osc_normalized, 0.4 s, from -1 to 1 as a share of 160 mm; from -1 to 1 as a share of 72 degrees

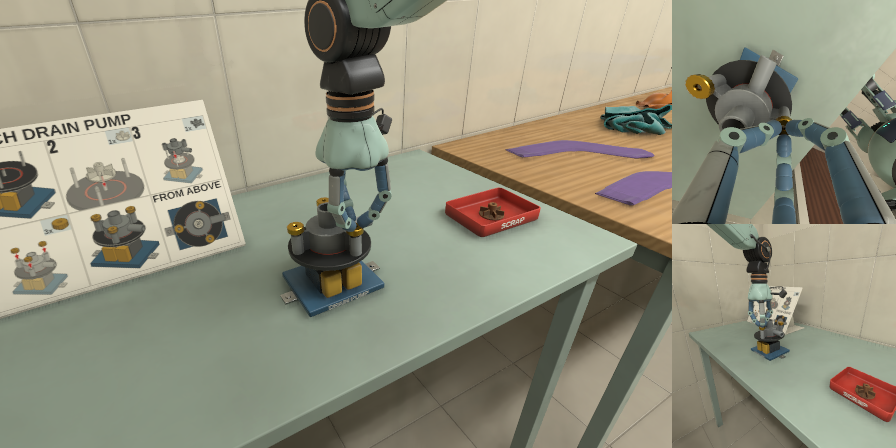R 423 250 148, 0 -1 -100, -93 -36 0, 7, tips 0 -12 147, 11 5 146, -10 6 146. Camera -51 311 422, 86 -6 -51, -10 -99 -5

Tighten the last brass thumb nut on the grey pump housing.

[-0.002, 0.000, -0.009, -0.004, -0.002, -0.672, 0.88, 0.000, 0.000, 0.000, 0.000, 0.000, 0.000, 0.000, 0.000, 0.000]
